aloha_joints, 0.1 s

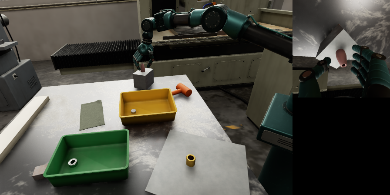R joints -4 64 39 -9 65 -47, 850 93 872, 21 8 -97, 48 86 17, 54, tips 0 -36 144, 35 34 147, 12 37 147, -12 36 147, -35 34 147. Camera 126 871 1265, 58 -63 -51, -76 -65 -6
[-0.078, 1.110, 0.681, -0.152, 1.130, -0.826, 0.43, 0.000, -0.036, 0.144, 0.035, 0.034, 0.147, 0.012, 0.037, 0.147, -0.012, 0.036, 0.147, -0.035, 0.034, 0.147]

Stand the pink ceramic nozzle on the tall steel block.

[-0.073, 1.076, 0.645, -0.180, 1.200, -0.799, 0.48, 0.000, -0.041, 0.144, 0.035, 0.038, 0.147, 0.012, 0.038, 0.147, -0.012, 0.038, 0.146, -0.035, 0.037, 0.147]
